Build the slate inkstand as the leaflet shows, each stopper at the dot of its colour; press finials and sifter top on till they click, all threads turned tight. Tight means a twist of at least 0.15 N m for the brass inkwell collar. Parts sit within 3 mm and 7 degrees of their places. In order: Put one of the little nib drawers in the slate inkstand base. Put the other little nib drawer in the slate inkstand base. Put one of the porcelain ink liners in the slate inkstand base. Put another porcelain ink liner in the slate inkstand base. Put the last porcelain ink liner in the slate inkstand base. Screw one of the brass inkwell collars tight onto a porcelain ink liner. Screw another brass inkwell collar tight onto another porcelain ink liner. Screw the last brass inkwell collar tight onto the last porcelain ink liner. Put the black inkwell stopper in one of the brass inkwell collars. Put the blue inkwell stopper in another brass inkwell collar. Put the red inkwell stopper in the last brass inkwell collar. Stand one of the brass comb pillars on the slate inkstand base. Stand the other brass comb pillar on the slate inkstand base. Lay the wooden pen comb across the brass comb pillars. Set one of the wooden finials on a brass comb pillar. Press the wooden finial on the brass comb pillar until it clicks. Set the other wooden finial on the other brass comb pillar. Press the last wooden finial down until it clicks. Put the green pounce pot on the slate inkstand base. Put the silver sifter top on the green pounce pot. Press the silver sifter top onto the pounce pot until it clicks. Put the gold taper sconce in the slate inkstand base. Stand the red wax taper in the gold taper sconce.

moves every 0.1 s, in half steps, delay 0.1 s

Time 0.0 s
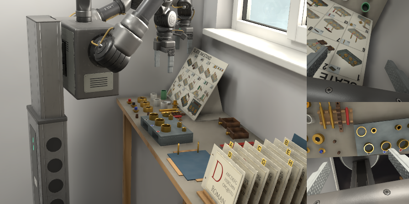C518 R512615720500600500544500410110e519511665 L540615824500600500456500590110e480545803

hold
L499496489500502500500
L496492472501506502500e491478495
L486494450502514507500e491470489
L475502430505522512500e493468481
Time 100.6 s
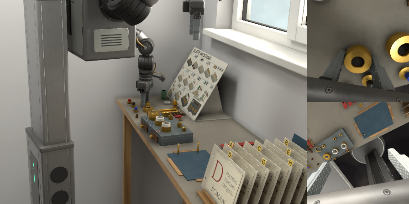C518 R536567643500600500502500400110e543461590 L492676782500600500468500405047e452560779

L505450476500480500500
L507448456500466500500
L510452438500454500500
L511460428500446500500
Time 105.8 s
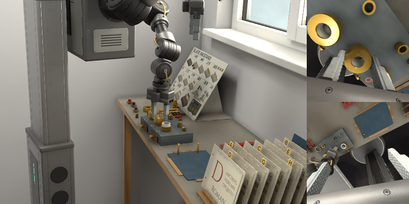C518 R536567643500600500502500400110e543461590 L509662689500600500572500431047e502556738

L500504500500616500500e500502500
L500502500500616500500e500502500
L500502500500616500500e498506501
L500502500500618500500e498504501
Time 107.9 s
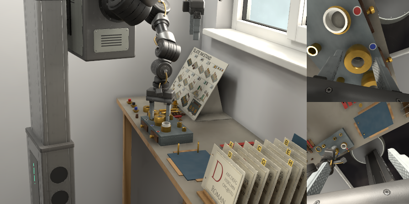C518 R536567643500600500502500400110e543461590 L509662689500600500406500533057e503554737

L498498499500428500500
L498498499500394500500
L498500499500382500500
L500500500500380500500
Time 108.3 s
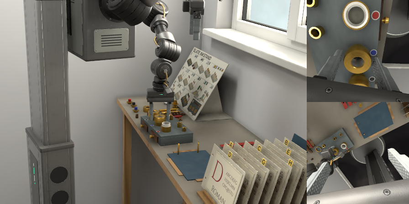C518 R536567643500600500502500400110e543461590 L509662689500600499402500481057e501557739

L500500500500380500500
L500500500500380500500
L500500500502380501500
L500500500502380501500
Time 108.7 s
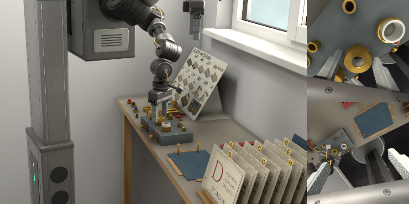C518 R536567643500600500502500400110e543461590 L509662689500600499450499414057e497563741

L500500500500380500500
L500500500500380500500e488520505
L500500500500380500500e501500498
L501500498500382500500
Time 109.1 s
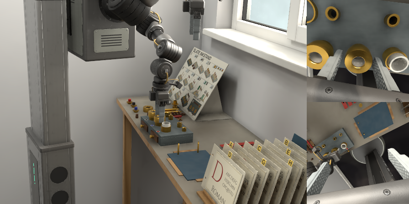C518 R536567643500600500502500400110e543461590 L509662689500600500532500405057e494568743

L501500498501380498500e501500498
L498502499500380500500e503498497
L500498500500380500500
L500500500500382500500e502496499
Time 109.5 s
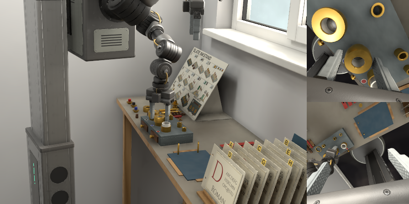C518 R536567643500600500502500400110e543461590 L509662689500600500592500461057e494568742

L500500500500382500500
L500500500500380500500e505492497
L498500499499380502500e502498499
L500498500500390500500
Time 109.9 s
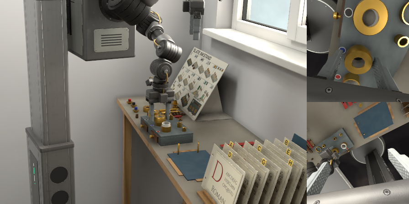C518 R536567643500600500502500400110e543461590 L509662689500600500590500544057e494568742

L500500500500408500500e498504501
L500500500500438500494e507488498
L500500500500472500500
hold
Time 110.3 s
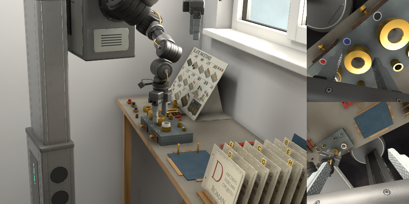C518 R536567643500600500502500400110e543461590 L509662689500600500552500585057e495568742

L500500500500500500494
hold
L498500499500500500494
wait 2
L498500499500526500500
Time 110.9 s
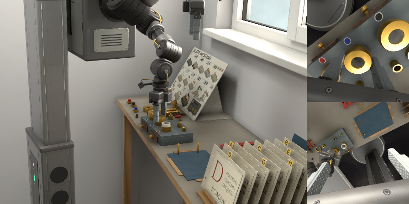C518 R536567643500600500502500400110e543461590 L509662689500600500551500586048e495567742

L498500499500570500500
L498500499500604500500e514476494
L498500499500616500500
L498500499500618500500
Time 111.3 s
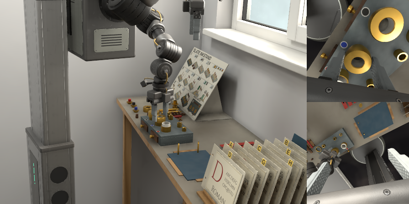C518 R536567643500600500502500400110e543461590 L509662689500600500582500558048e496565741

L498500499500618500500e519470487
L498500499500620500500
L498498499502620501500
L498498499502618501500
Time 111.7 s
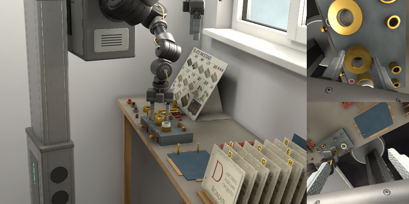C518 R536567643500600500502500400110e543461590 L509662689500600500597500477048e500559739

L498498499500618500500
L498498499500618500500e504494495
L498498499500620500500e500498500
L498498499500620500500e498504501
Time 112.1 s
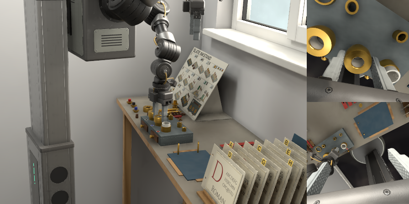C518 R536567643500600500502500400110e543461590 L509662689500600500549500413048e502555737

L498498499500620500500
L498498499500620500500e500500500
L498498499502620501500
L498498499502618501500e499502502
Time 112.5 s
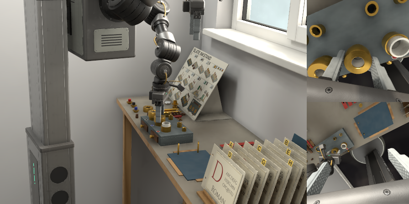C518 R536567643500600500502500400110e543461590 L509662689500600500466500406048e502555737

L498498499500618500500
L498498499500618500500e497504503
L498498499500618500500
L498498499500610500500e499500502
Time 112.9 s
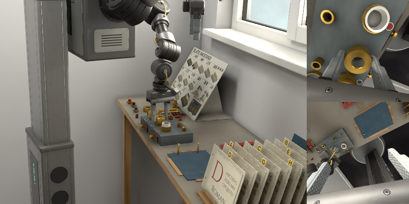C518 R536567643500600500502500400110e543461590 L509662689500600500408500462048e502555737

L498498499500592500500e497506503
L498498499500562500500
L498498499500530500500
hold
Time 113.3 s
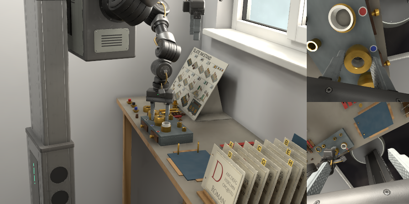C518 R536567643500600500502500400110e543461590 L509662689500600500403500525048e502556738

hold
L498498499500498500510
L498498499500498500509
hold
